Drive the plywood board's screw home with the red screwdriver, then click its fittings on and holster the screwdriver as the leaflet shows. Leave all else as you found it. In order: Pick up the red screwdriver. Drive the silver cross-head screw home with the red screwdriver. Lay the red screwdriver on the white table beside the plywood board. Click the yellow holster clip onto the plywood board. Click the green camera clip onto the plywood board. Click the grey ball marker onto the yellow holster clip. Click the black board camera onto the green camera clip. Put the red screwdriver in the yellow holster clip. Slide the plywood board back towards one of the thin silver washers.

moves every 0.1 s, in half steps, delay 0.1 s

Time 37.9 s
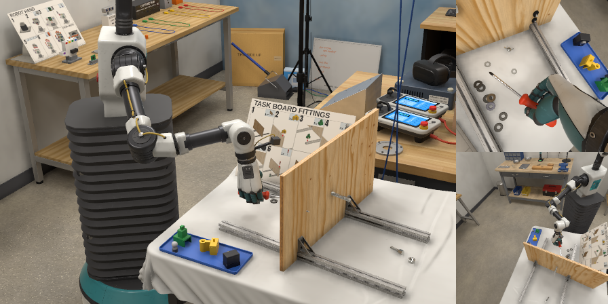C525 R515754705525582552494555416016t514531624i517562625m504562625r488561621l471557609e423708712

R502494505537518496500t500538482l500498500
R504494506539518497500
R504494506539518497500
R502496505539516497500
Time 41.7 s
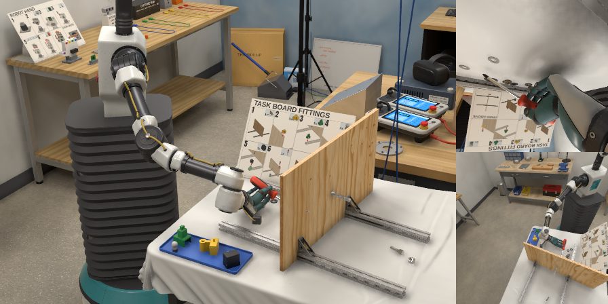C525 R521757711571485569482591537018t515528624i523560625m504561625r487563622l473559609e429710715

Rm500500499l499503500
Rt500493500i500501500m500501500r500501500l499500501
Rt500502500i500500499l499498501
Rt500506501i500501500
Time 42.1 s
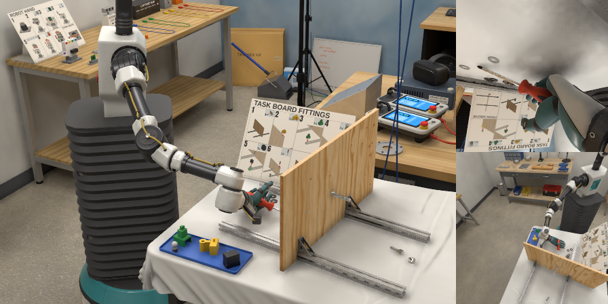C525 R521757712571485569482591537038t513507623i523560625m504561625r487562622l471566608e429710715

Rt500506500
hold
Rt500502500i500499500
hold
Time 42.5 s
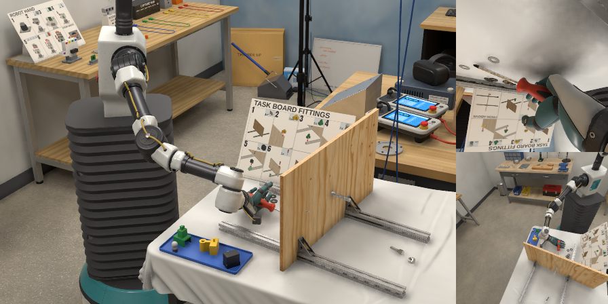C525 R521757711571485569482591537034t513513624i523561625m504561625r487563622l471564609e429710715

hold
Rt518505500i497484493m501484491r502484493l504486496
hold
Rt517504500m501485491r502485492l504487495
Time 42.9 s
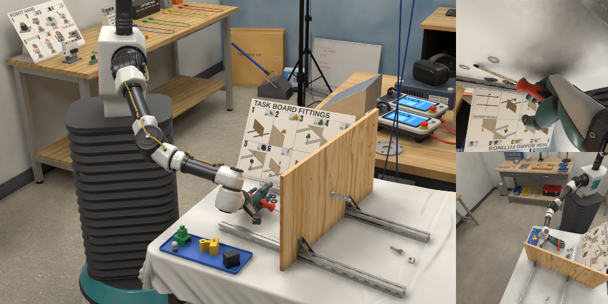C525 R521757711571485569482591537029t516514624i523557624m504559624r487560621l471562608e429710715

Rt514502498m500487489r502486491l505488494
Rt513500498m500487489r502487490l505489493
Rt512500498i500499500m500488488r502488489l504489492
Rt511500498m501489487r502489488l504490491
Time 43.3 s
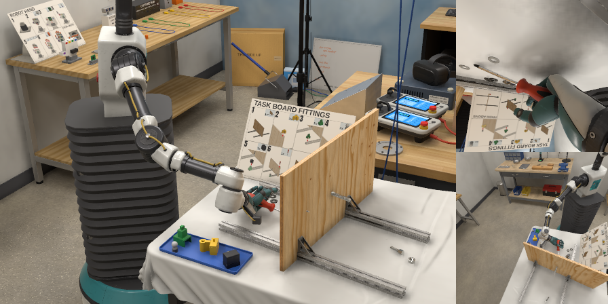C525 R521757711571485569482591537009t538518623i520545619m505538609r490539609l478543601e429710716

Rt510500498m501492488r501490488l504491491
Rt508501498m500495490r501491487l503491490
Rm500498492r500494489l504494491
Ri500499499m500500494r500497491l503496492
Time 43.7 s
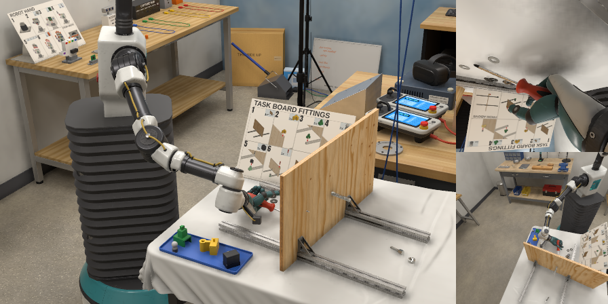C525 R521757711571485569482591537003t551518621i520544619m506527595r492526594l481531590e429710715

Ri500497498m500500494r500499493l503498494
Rm500501494r500500494l502499494
Ri500495495m500501495r500501496l502501496
Ri499494495m500501495r499501495l502500495
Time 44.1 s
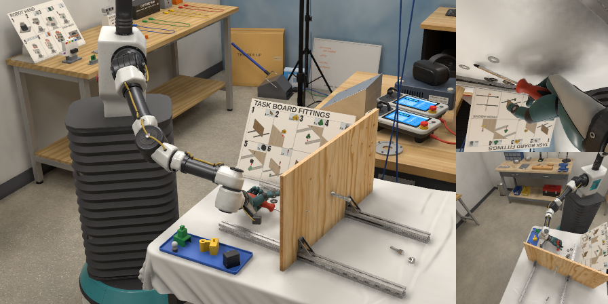C525 R521757711571485569483591537001t553518620i520542617m505527587r492523584l482527581e429710716

Ri499494494m500501495r499501495l502500495
Ri500495494m500502495r499501495l502500494
Ri498495494m500502495r500502495l502501495
Ri498495494m500502496r500502496l502501495
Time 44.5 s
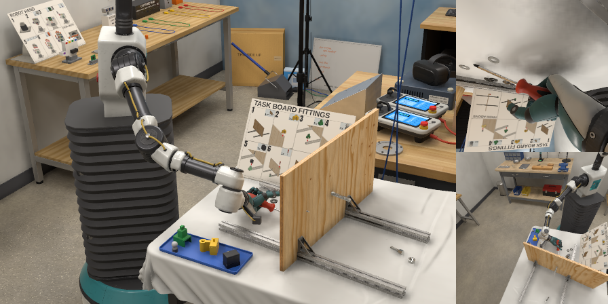C525 R521757711571485569482591537000t553518620i519535610m506528580r492524577l481527575e429710715

Ri498496493m500502495r500502496l502501495
Rm500503496r499502496l501501495
Rm500503496r499503496l501502496
Rm500503496r499503496l501502496
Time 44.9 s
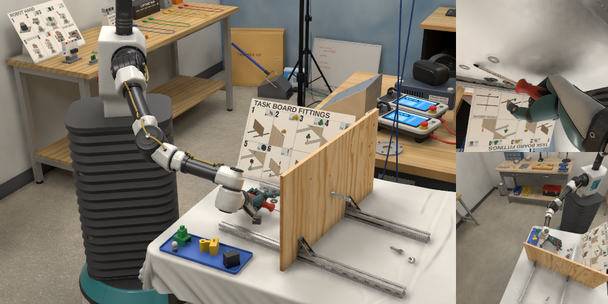C525 R521757711571485569482591537000t553518620i517530602m506531574r492526571l481528569e429710716

Rm500503496r499503496l501502496
Rm500503496r499503496l501502496
Rm500503495r499503496l500502496
R496494503r499503497l500502496
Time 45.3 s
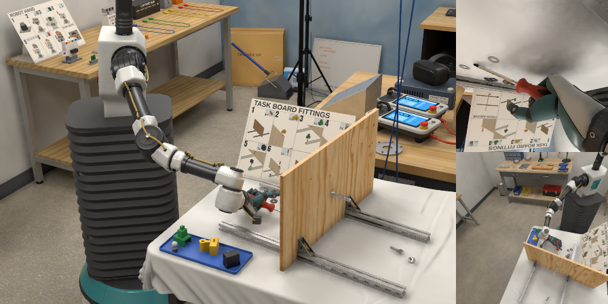C525 R521757712570485569483591537000t553518620i517530602m505533572r491530566l481530564e429710715

R496484503m500502495r499503497l500502496
R495470502497500501500
R494456499493496501500r499503497l501503497
R489448499487490500500r500504497l500503497
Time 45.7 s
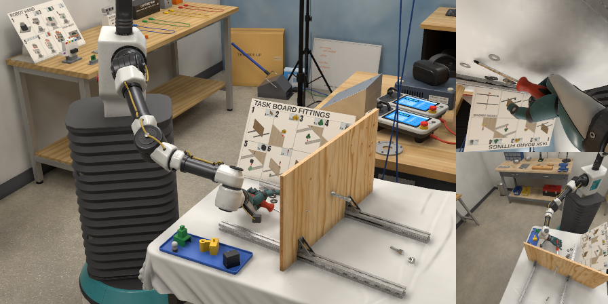C525 R521755711571486569483591537000t553518620i517530602m506534570r491532563l480533559e428709714

R487450494480482500500l500503497
R482458491473478501500i500499499m500502497r500504497l500503497
R481466489469474501500r499503496l501503496
R477472487466474502500l501503496
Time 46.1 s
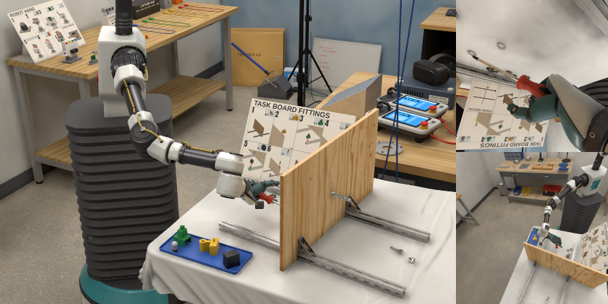C525 R520748711565492576480594527000t553518620i518530602m506534569r491534563l479535557e426703711

R477476483466474502500
R476478480466476502500r500504497l500502498
R475480477465476503500l499503498
R474482475466478506500
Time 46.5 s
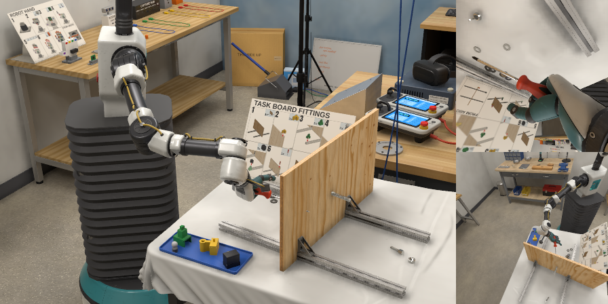C525 R515744707550513586476597499000t553518620i518530602m506534569r490534562l479536555e427699709

R474484470465480508500r500503496l500504498
R473488469464480510500
R472490467463482509500r500503495l502504498
R472490465462484511500
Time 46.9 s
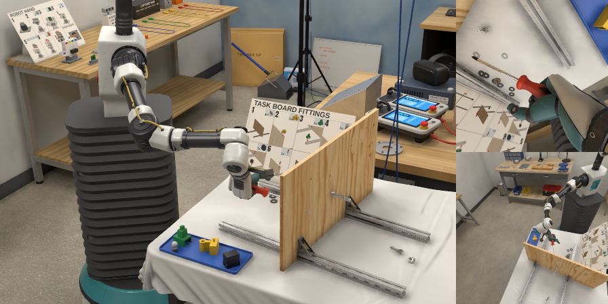C525 R510743701536534587474593474000t553518620i518530602m506534569r491534562l477538555e427697708

R472492460464484511500
R471494458463486513500r499504497l502499500
R471496458463488513500m500502497l501498500
R472496456462490515500m500502496l501498500
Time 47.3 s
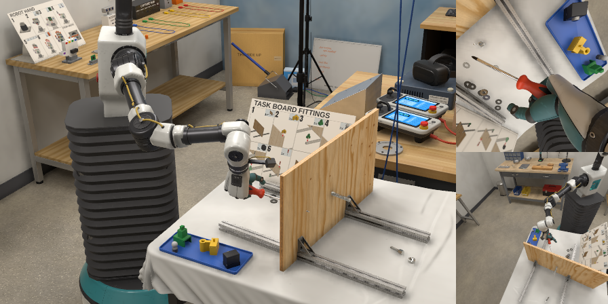C525 R505743693524556579471582450000t553518620i518530602m506534569r491534562l478538555e427696708

R472496456464490516500l501499499
R474498457464492516500r500503496l501500498
R473500458462494515500l502502498
R473502458461496517500
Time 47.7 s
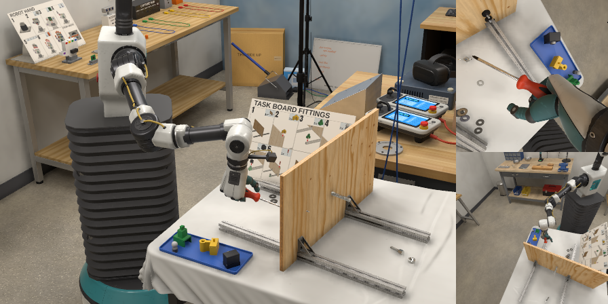C525 R500743683513576564468565431000t553518620i518530602m506534569r490534562l478536555e428697709

R473502458461498517500
R474504461461498517500l501502501
R475504464461498517500l501503501
R474504466461500517500l501504501
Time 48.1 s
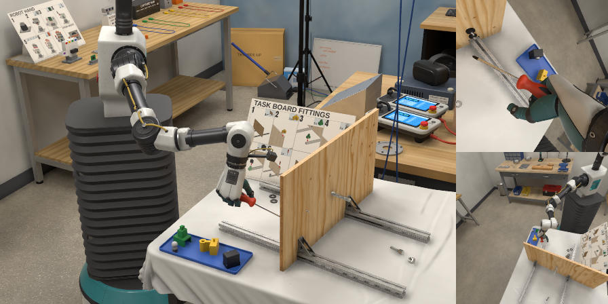C525 R496745675504588546464545418000t553518620i518530602m506534568r491534562l478537554e429701711

R477504469461502517500r500504497
R476506471461500517500l501503499
R479506474463500518500l501502497
R479504479461500517500
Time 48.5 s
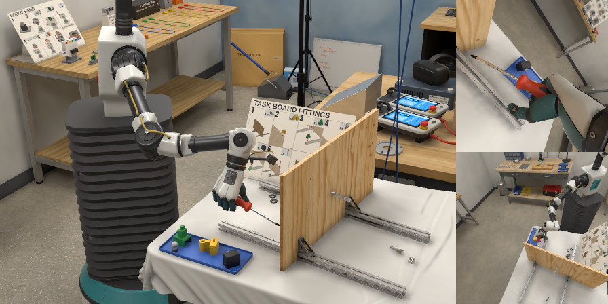C525 R491747667494597523461519410000t553518620i518530601m506534568r491534562l478538556e430707714

R482500482461500517500
R481500484461500517500
R484498488461500517500
R486496493459498516500
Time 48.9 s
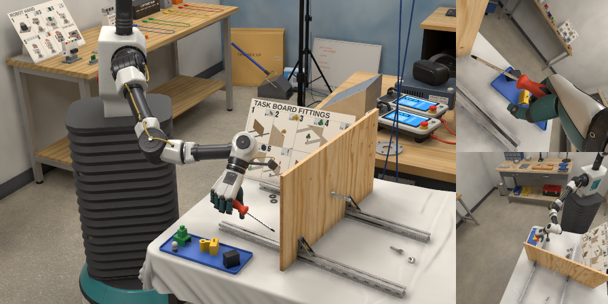C525 R487748662483599499460492409000t553518620i518530601m506534568r491535562l478538555e431714719

R488494497459496516500
R491490500461496517500
R494488504464494516500
R497484505464494516500
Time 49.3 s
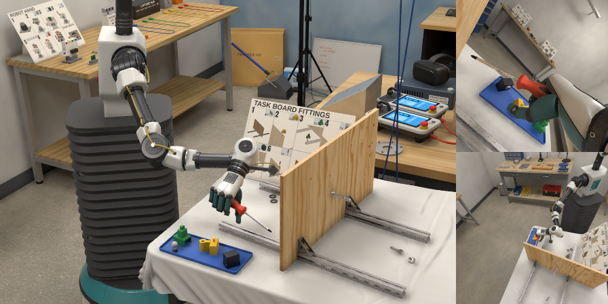C525 R485748659473593474464465414000t553518620i518530601m506534568r491535562l478538555e432721724

R500482509463492518500
R503480512463492518500
R509478518463490518500
R512474521461490517500
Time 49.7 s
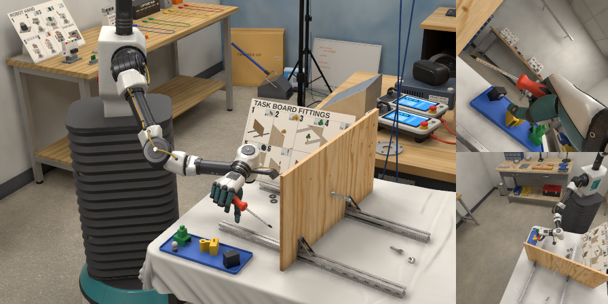C525 R485745659464578449474439425000t553518620i518530601m506534568r491535562l478538555e432726729

R516472523463488518500
R518470526462488520500
R522468528464486520500
R527468533464486520500
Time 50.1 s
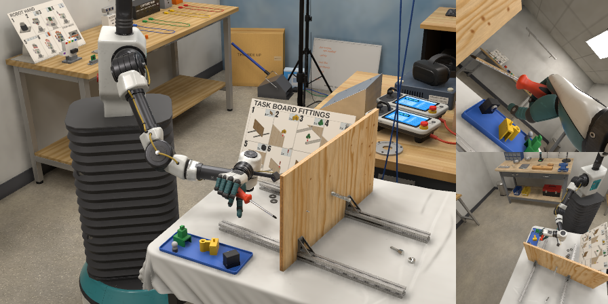C525 R488739663460559430487420441000t553518620i518530601m506534568r491535562l478538555e433730734

R529468532465486519500
R528472529468488516500
R520480518480492510500
R506488510491496505500
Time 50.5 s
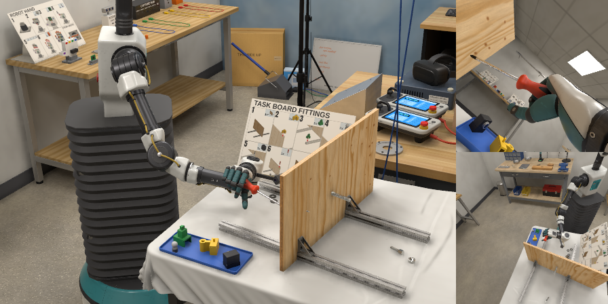C525 R493734667461538416501409458000t553518620i518530601m506534568r491535562l478538555e434733738

hold
hold
hold
R509494500496498503500
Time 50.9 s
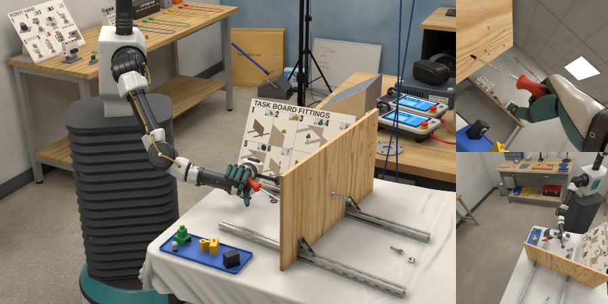C525 R495732669462532413505407464000t553518620i518530601m506534568r491535562l478538555e434733739

R521492497491496505500
R528496491
R527500486
R519500487
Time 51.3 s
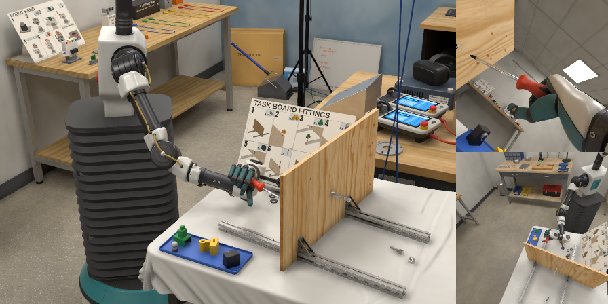C525 R498732668462527411508406467000t553518620i518530601m506534568r491535562l478538555e437732740

R511498492
R504498497
R500496500
hold
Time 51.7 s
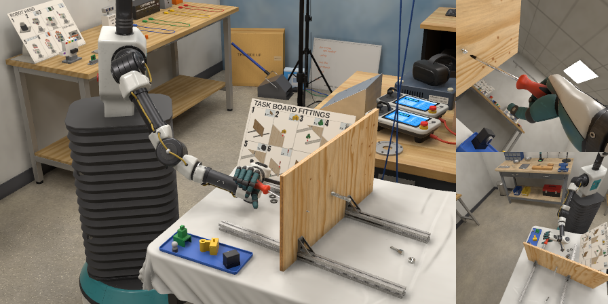C525 R501733665462527411508406468000t553518620i518530601m506534568r491535562l478538555e441731741

hold
R502496501500502500500
R504494500498504499500
R507494499499506497500
R508494497
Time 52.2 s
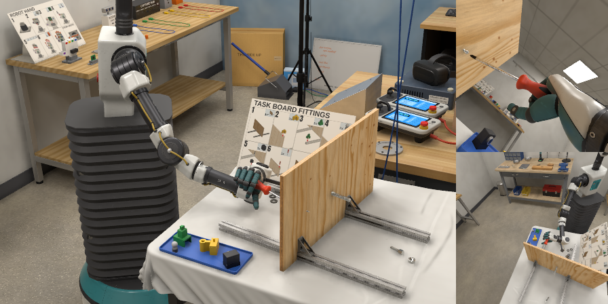C525 R502733665462527412508406467000t553518620i518530601m506534568r491535562l478538555e443730741

R506496496
R504498497
R502496496
R502496496
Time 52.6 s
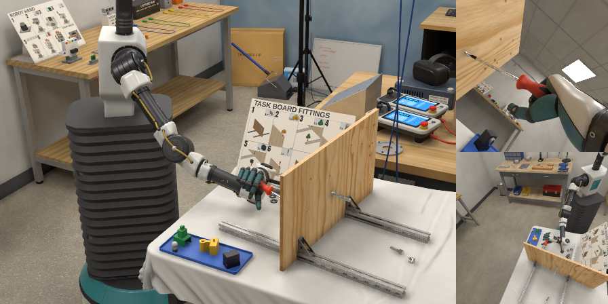C525 R504733664460527412506406468000t553518620i518530601m506534568r491535562l478538555e447728742

R503496499
R502496501
hold
hold
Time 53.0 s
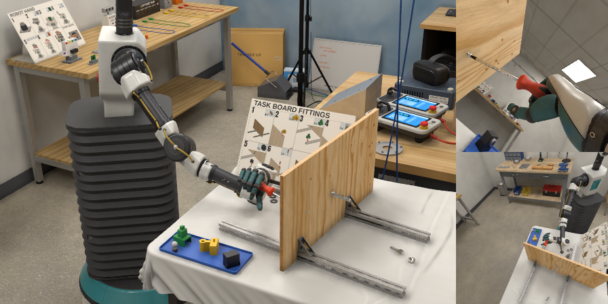C525 R504733664460527412506406468000t553518620i518530601m506534568r491535562l478538555e448727743

R500498500503500504500
R501500498506502507500
R501502498509502509500
R501506498513502506500
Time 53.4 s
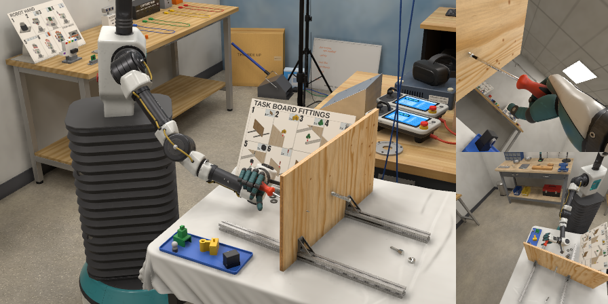C525 R504733664460527413508406467000t553518620i518530601m506534569r491535562l477538555e448727743

R501508498515504501500r499503496l502499500
R502510501519508493500r499503495
R504510502522510491500r499502494l502499499
R503510504523510489500r499502493l502500497
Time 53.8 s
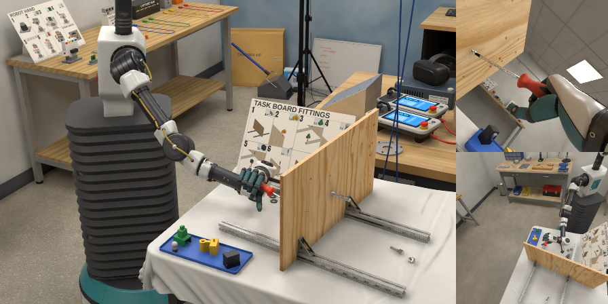C525 R504734664460534415507409460000t553518620i518531602m506535569r490535563l478537556e448727743

R503510504522510491500l502501497
R503510504522510491500r500502493l502502497
R505510504522510491500
R505510504523510489500
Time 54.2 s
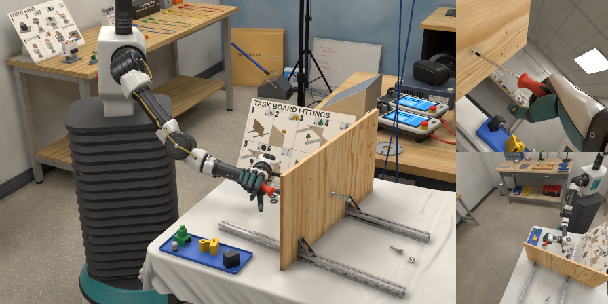C525 R504736665460548422497414449000t553518620i518531602m506535568r490534561l478536554e450727744

R505510504523510489500
R505510504523512489500r500505499l501502501
R505508504524512491500r500505500l501503501
R506508505524510491500r500506501l500504501
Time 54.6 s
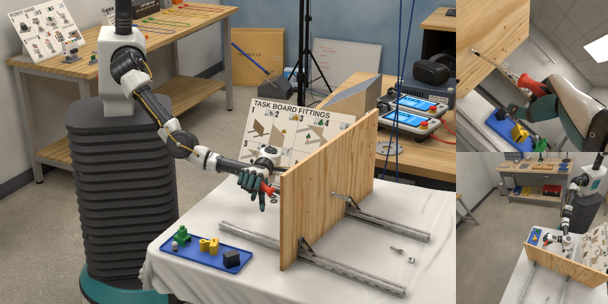C525 R505738666462560430486421440000t553518620i518531602m506534568r491534561l478537554e452726744

R506508505522510491500r499504498
R506508505522510491500r499503496l501503497
R506508505525510490500r499502493l502502495
R506506507525508490500
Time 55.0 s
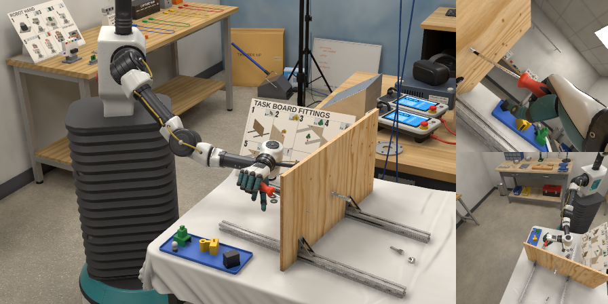C525 R505740667465570438477429433000t553518620i518531602m506535569r490536564l477539557e454724744

R506508507524508491500
R506506507522508491500r500503495l502499499
R506506507522510491500r501503495l503499500
R506506505524510491500r501503494l503499500
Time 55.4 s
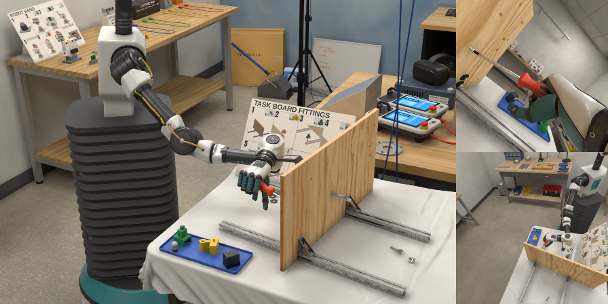C525 R506741669470581450468442425000t553518620i518531602m506535568r490535562l477538555e455722744

R506504505524508491500r501502494l503500499
R506502505525508490500r501502493l502501498
R506502507523508489500l502502497
R507502508523508489500
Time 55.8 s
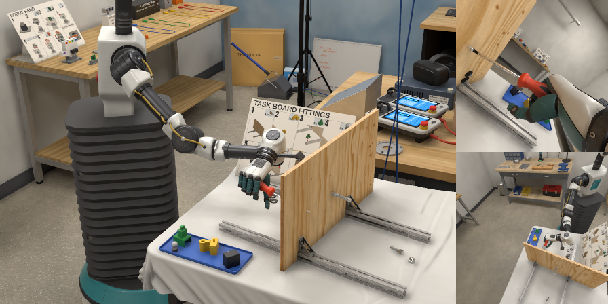C525 R507742671475588460461453421000t553518620i518530602m506535568r491534562l478536555e456720743

R507504508523508489500
R507502508523508489500
R506502507525508490500r498504499l501502500
R506502505525508490500r497505499l500502500
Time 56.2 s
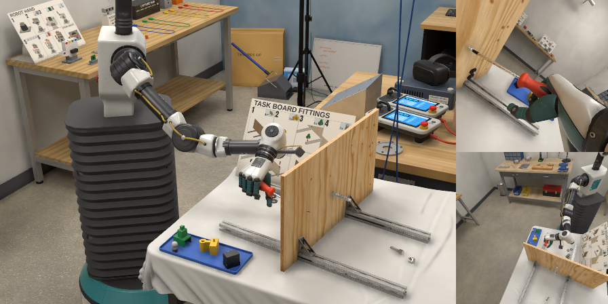C525 R509743673483595473452468418000t553518620i518530602m506534568r491534561l478537554e457718741

R508500506523508489500r497505500l500503500
R507500508523508489500r498504498
R507500508523508489500r500503496l502502497
R507500508523506489500r502502493l503501496
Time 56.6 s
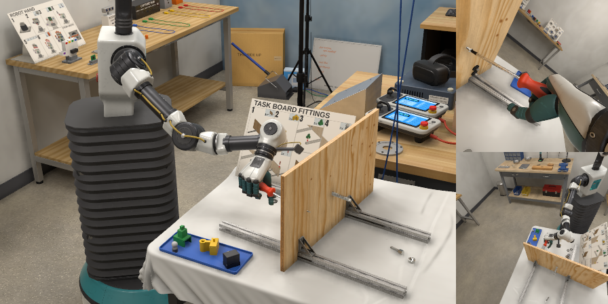C525 R510744675491599486446483418000t553518620i518530601m506535568r489536564l477538556e457716739

R507498508523506489500
R508498506523506489500
R508498506525506490500r500503495l502500500
R508498506523506489500
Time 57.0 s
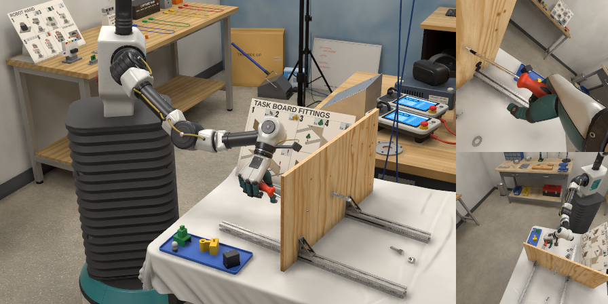C525 R511744676500600498442498419000t553518620i518530601m506535568r490535562l477538554e457714737

R507498508524506487500
R506498505524508487500r501502494
R506496505523508489500l502501498
R508494506523506489500r501502493
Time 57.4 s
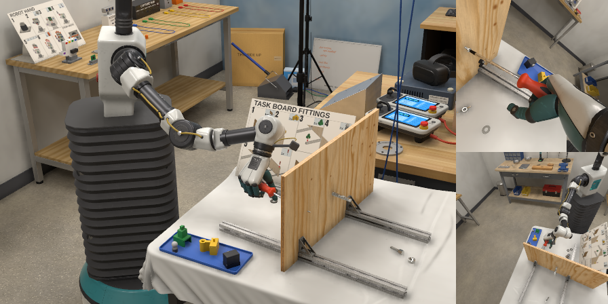C525 R513744678508599508439512421000t553518620i518530601m506535568r490535562l478537555e456712733

R508494506524506487500
R506496505524506487500
R506496505524506487500
R506496505523506489500
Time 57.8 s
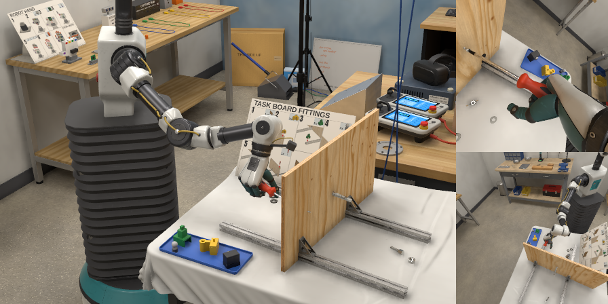C525 R515743680519596521437528427000t553518620i518530601m506534568r491534561l478537555e454709730

R506494505524506487500r499504498l502501500
R506494505524508487500
R505492504524506487500i500499498r500504499
R505492504523506489500r500504497l502501498
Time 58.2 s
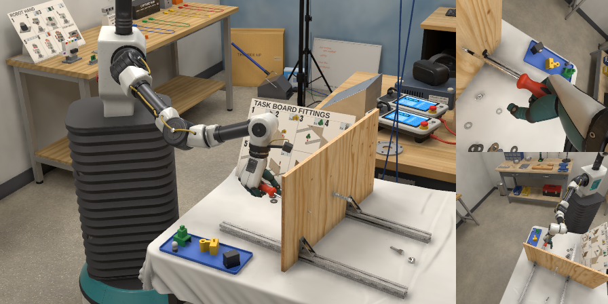C525 R516742681529590531438543434000t553518620i518530601m506534568r490535562l477537555e451707726

R505492504521506488500i500499498r501503495
R505494504522506486500r502502494l503502496
R505492504522506486500
R505492504522506486500
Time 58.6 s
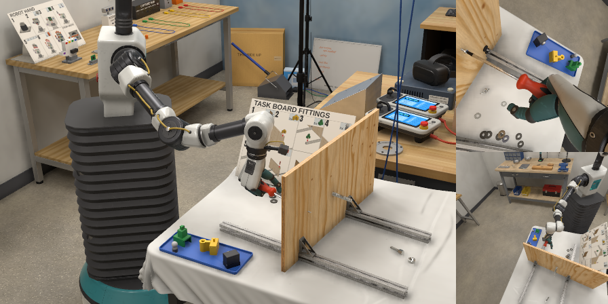C525 R518741682539583540439555443000t553518620i518529599m506534568r490535563l478537555e448705722

R505492504522506486500
R505492503522506486500
R504490502522506486500
R504490502522508486500
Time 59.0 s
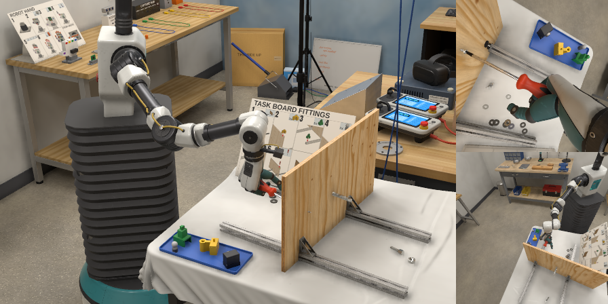C525 R519739683548574547443567452000t553518620i518529599m506534568r491535562l478538554e444703718

R504490502522506486500i500499499r499503496l501500502
R502490501522506486500i500499497r498503495l500500503
R502490501523506484500l500500503
R502490501521508483500i500499497r499502494
